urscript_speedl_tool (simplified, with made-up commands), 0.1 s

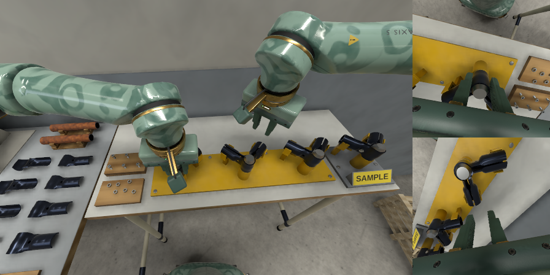R 146 294 282, 13 97 20, -78 -2 63, 25. L -75 361 196, -2 100 9, -100 -1 -9, 32. Base. Head 0 50. Camera 451, 0 77 64, 100 0 0

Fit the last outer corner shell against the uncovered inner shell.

right: speedl(in_tool([0.000, 0.000, 0.000, 0.00, 0.00, 0.00]), a=5)
right: rq_move(198)
left: speedl(in_tool([0.006, 0.000, 0.000, 0.00, 0.00, 0.00]), a=5)
left: rq_move(139)
set_base([0.000, 0.000, 0.00])
set_head([0.00, 0.00])
